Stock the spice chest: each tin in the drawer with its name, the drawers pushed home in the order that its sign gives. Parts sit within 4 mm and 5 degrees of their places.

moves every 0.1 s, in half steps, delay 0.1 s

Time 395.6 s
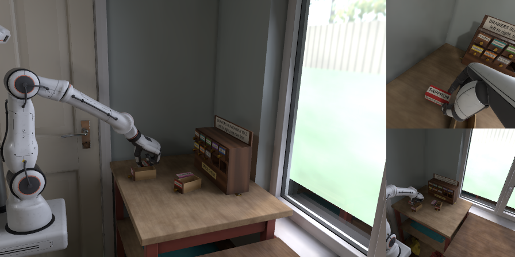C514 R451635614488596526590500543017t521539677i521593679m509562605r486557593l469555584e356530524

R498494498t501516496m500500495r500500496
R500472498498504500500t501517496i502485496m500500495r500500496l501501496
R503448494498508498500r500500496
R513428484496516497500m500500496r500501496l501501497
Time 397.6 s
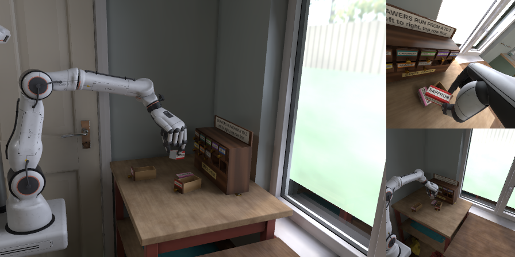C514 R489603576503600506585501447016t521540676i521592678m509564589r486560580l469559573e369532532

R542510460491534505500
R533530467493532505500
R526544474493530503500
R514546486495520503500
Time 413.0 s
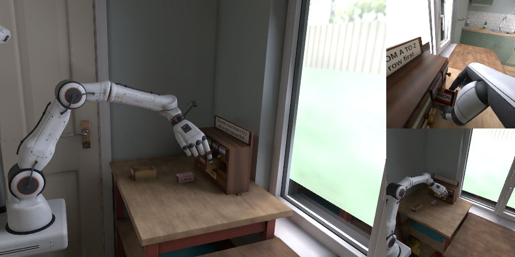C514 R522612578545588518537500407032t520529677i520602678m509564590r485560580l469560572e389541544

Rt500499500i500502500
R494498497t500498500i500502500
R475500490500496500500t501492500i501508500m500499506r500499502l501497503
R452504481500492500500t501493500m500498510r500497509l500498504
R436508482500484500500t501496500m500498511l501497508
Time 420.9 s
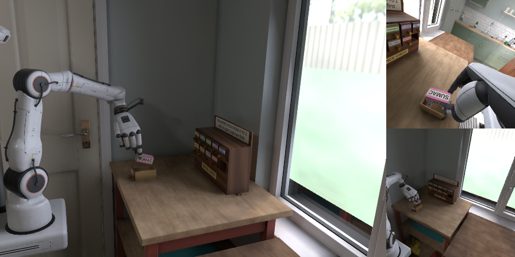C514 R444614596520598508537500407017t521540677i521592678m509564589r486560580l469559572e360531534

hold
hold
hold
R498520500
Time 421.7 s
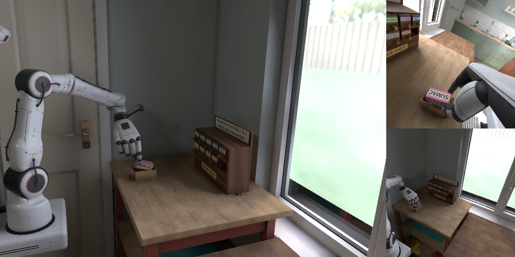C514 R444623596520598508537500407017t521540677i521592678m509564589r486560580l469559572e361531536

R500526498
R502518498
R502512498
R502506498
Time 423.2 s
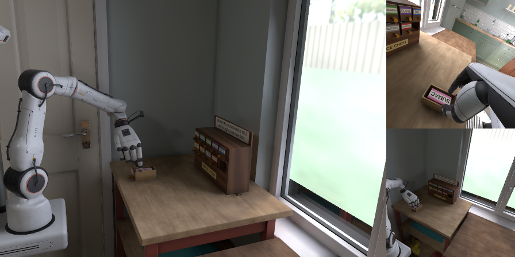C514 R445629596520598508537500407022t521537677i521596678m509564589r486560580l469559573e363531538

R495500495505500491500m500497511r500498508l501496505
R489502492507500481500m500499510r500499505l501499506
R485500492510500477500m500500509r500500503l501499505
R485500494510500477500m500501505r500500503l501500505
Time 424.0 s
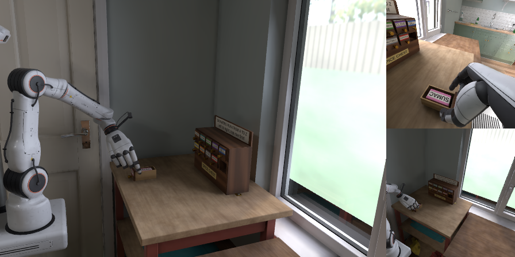C514 R442632595540590516537501407038t521525677i521607678m509562605r486557593l470555584e357530531

R500512498
hold
hold
hold
R500500498
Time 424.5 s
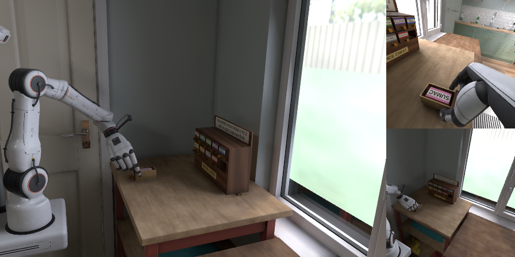C514 R442635595540590517537501407038t521525677i521607678m509561606r486557594l470555585e358530532

Rt500506500i500494500
hold
Rt500506500i500494500
Rt501500500i500494500
Rt501509498i501490498m500500498r500500498l501500499
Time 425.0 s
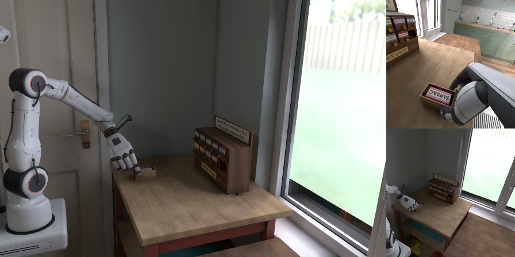C514 R442635595540590517537501407031t521530677i521603679m509561606r486557594l470555585e358530532

Rt501520496i502480495m500500495r500500496l501501496
Rt502529493i503474493r500500496
Rm500500495r500500496l501501496
R500488498500500498500t502529493i503473493m500500495r500500496l501501496
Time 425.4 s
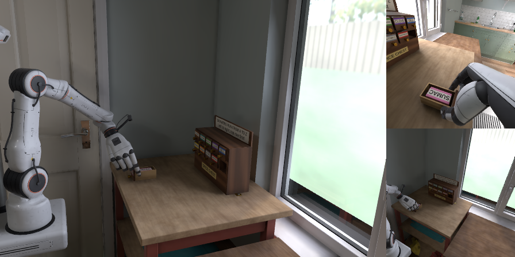C514 R442635595540590517537501407028t521531676i521600678m509562601r486557590l470556581e358530532

R498470498503500494500r500500496
R505460495m500500496r500501496l500501497
R518464487502500498500m500500496r499501496l500501497
R540470476
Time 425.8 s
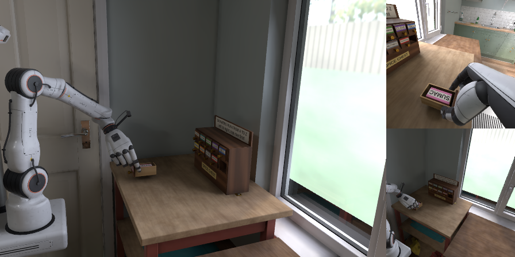C514 R443629594542589518537501407028t521531676i521600678m509562595r486558585l470557577e356530529

R562472463m500501496r499501496l500501497
R578474453
R584476450
R586476450m500502498r500502498l500501499
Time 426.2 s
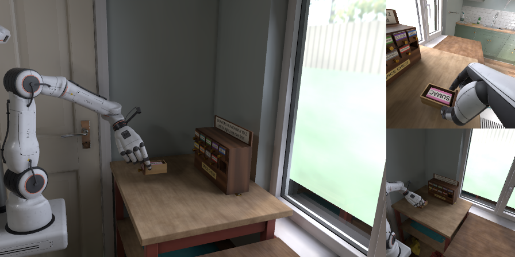C514 R458623586541589519537502407029t521531676i520600678m509563591r486559581l469559573e356530527

R587478448499502496500
R587478448
R584480450
R589480449
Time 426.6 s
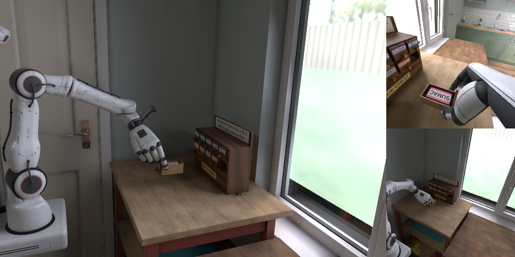C514 R477619575542589518537502407030t521531676i520600678m509564589r486560579l469560572e359530528

R587482448
R586482450
R588480453
R587480457
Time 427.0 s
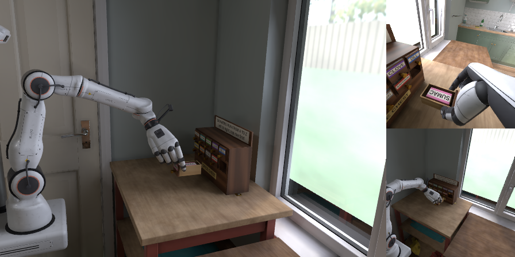C514 R496615565542589518537502407030t521531676i520600678m509564589r486560579l469560572e366531531

R585482460
R571486472
R555490486
R533496497
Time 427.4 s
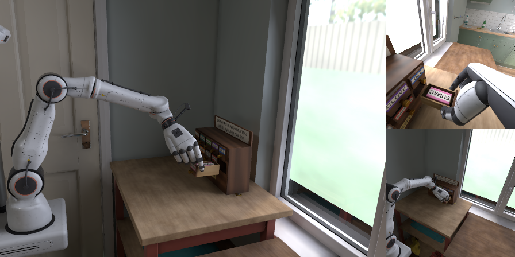C514 R514612557542589518537501407030t521531676i520600678m509564589r486560579l469560572e377534533

hold
R500498500
hold
hold
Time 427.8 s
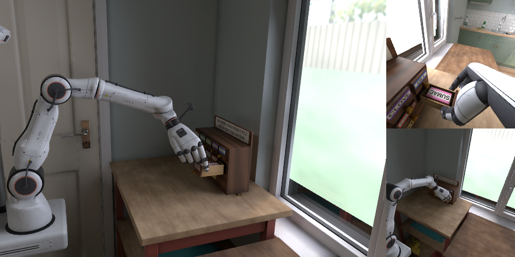C514 R517612557543589518537501407030t521531676i520600678m509564589r486560579l469560572e380535534

R500498500500500498500
R504498503501498496500
R508498503501498496500
R508498503
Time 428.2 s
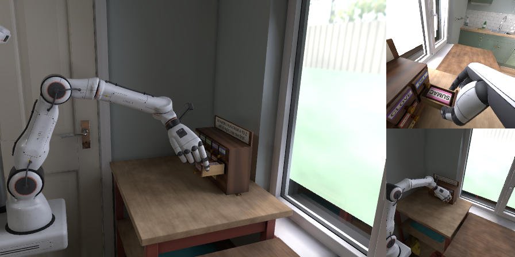C514 R518612558544588518538500407030t521531676i520600678m509564589r486560579l469560572e380535534

R508498503
R508496503
R508496501t501528493i505473493r500501500
R508498501
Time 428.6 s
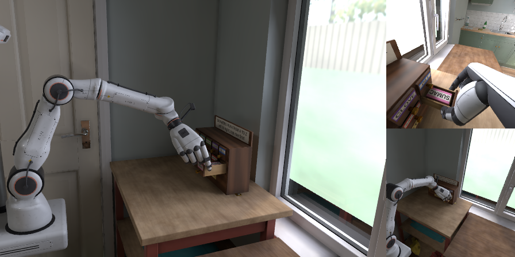C514 R520612559544588518537500407030t520531676i521600678m509564589r486560579l469560572e383536535

R510498503
R509496505
R509496505
R509498505
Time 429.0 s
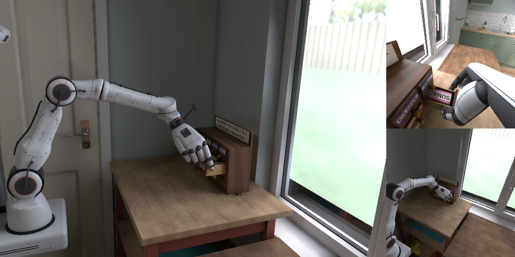C514 R522611560544588518537500407029t519532676i522600678m509564589r486561580l469560572e385537536

R511498506
R511498506
R509498505
R509498505
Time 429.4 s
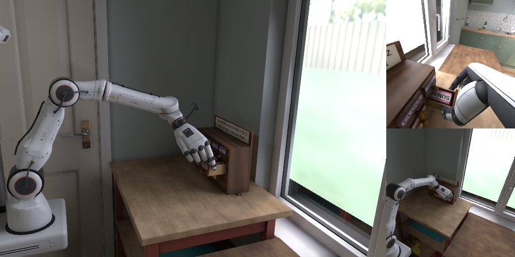C514 R525612560544588518537500407029t519532676i522600678m509564589r486561580l469560572e387538537

R509496505
R509498505t504528493
R509498505
R509496505
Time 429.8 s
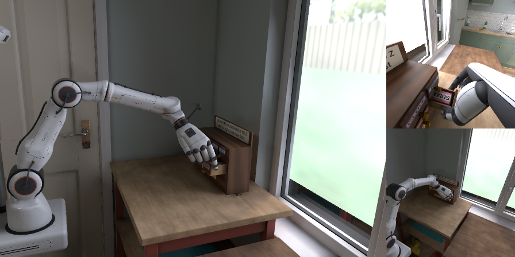C514 R526612561544588518537500407029t520532676i522600678m509564589r486561580l469560572e388539538

R509496505
R509498505
R508498503
R504496503
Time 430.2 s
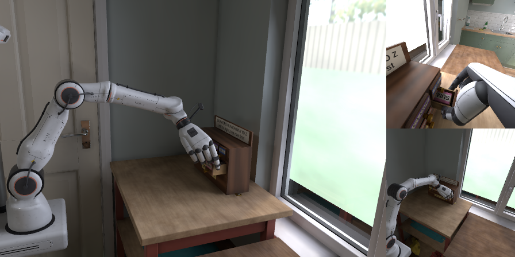C514 R529612562544588518537500407029t520532676i522600678m509564589r486561580l469560572e390540539

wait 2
R498498500t503521496i502479495
Rt501507499i501493499
Rt500499500i500501500
Rt500499500
Rt500498500i500501500
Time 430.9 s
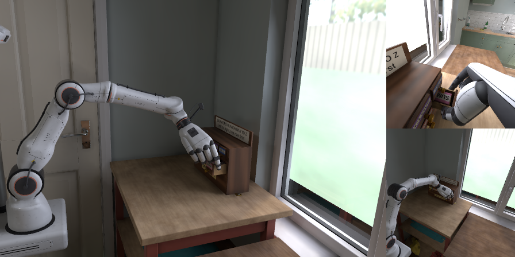C514 R529612562544588518537500407032t520530676i522602678m509564589r486561580l469560572e391540539

R494498497t500498500i500501500
R475500490502496500500t500495500i500505500m500499503r500499502l500499502
R456502481502490500500t501493500i500508500m500499508r500498506l500500504
R442504479500482500500t501495500i500506500m500499508r500498505l500498505
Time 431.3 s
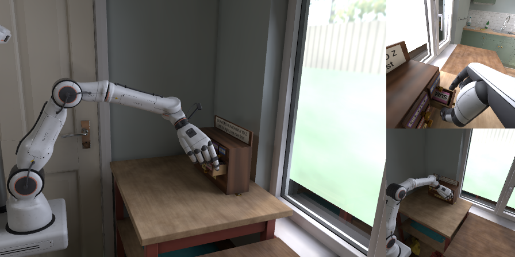C514 R524612561544588520541501409039t520525676i521608678m509563592r486560582l468559574e385537536

R438510483500478500500m500500509r500498509l501497508
R440516493500472500500m500499507
R447520504500466500500m500499507r500499507l501498504
R458518512500466500500r500500503l501500502
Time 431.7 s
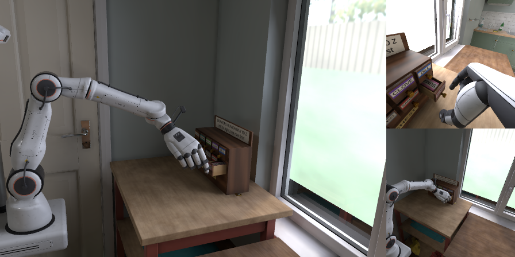C514 R513615560540588527556500417042t521523676i521611678m509562602r486557591l469556582e374533531

R467512515500470502500r500500502l501500502
R483506516500480502500
R500502514500488500500
R510500512
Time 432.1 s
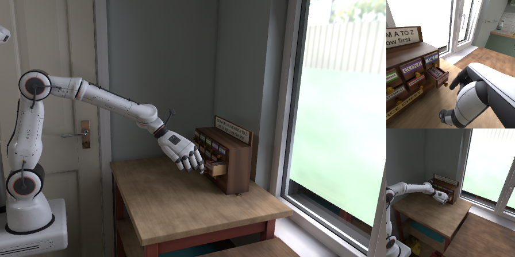C514 R507618563534588534571500430042t521523676i521611678m509562605r486557593l470556584e367531527

R517498509
R527498510
R536494516
R544494519
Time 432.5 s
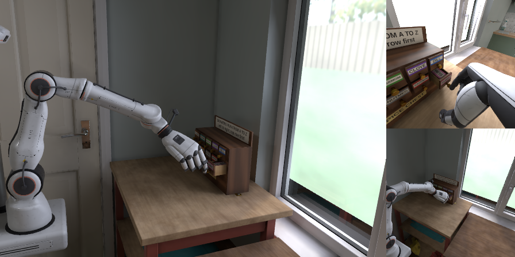C514 R512618566533588534572500431042t521523676i521609678m509562605r486557593l470556584e370532529

R546496519
R538498514i501502500
R527498510
R519498507i501503500
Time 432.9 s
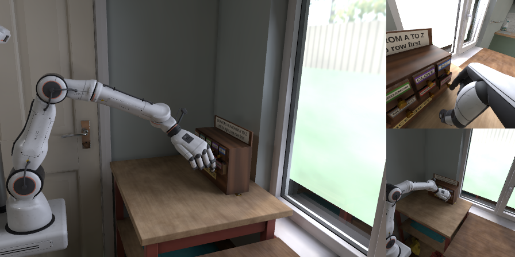C514 R520617569533588534572500430042t521523676i521609678m509562605r486557593l470556584e378534532

R515498506
R510498503
R504498503
Ri502503500
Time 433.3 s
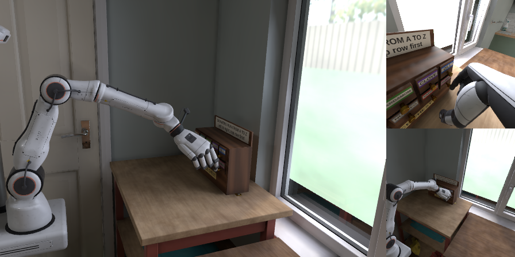C514 R523617570533588534572500430042t521523676i521610678m509562605r486557593l470556584e381535533

hold
R498498502t500498500i502505500
R478494501502494500500t500492500i502512501
R451488501500490500500t500487500i502519500
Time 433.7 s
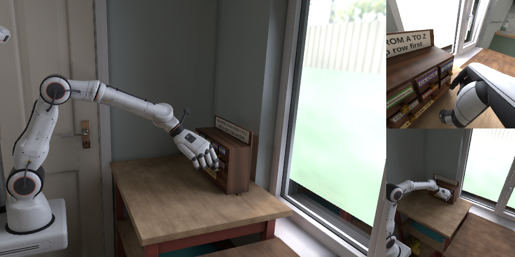C514 R521617571533588535573501431047t521520676i522616678m509562605r486557593l470556584e380534532

R429478516498484502500t500483500i500518500
R418470536498476502500t500482500i499514500
R414466546497472504500t501485500i499509500
R414466548497472504500
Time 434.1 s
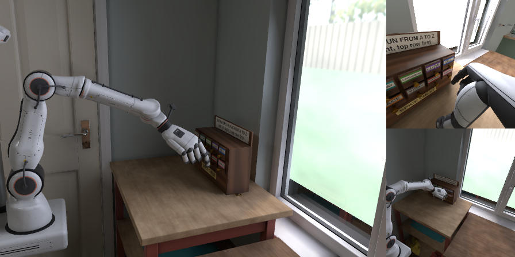C514 R506613576528588537581500441077t521501677i522635678m509562605r486557593l470556584e369531529

R418468544497472504500t500496500
R425470541497474504500
R443476532497480504500
R462484523499486504500
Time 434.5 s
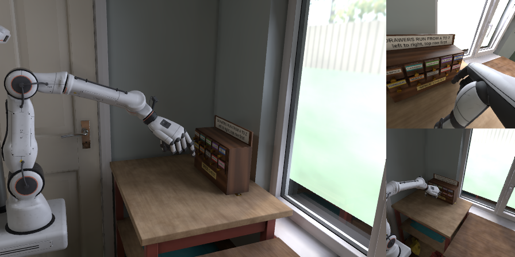C514 R488605586519590539591499458084t521494677i522638678m509562605r486557593l470556584e354529523

R480494511
hold
hold
hold
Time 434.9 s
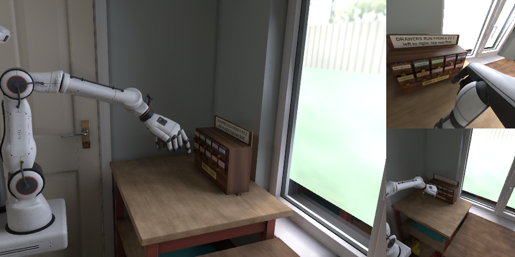C514 R485605587517590540592500461084t521494677i522638678m509562605r486557593l470556584e353529522

R500498500
hold
hold
hold
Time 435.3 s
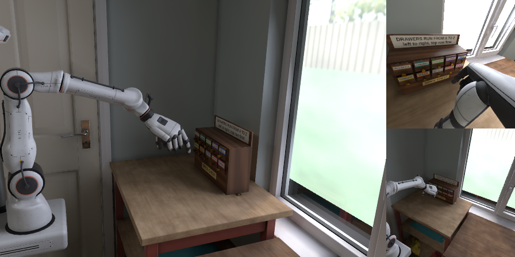C514 R486605588517590540592500461084t521494677i522638678m509562605r486557593l470556584e353529522

hold
hold
hold
hold
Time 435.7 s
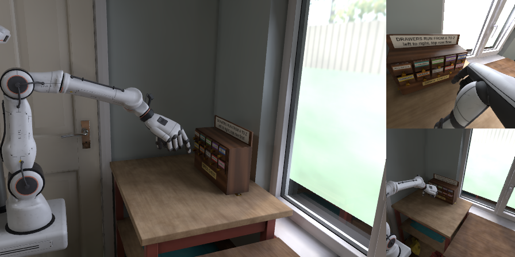C514 R486605588517590540592500461084t521494677i522638678m509562605r486557593l470556584e353529522

done
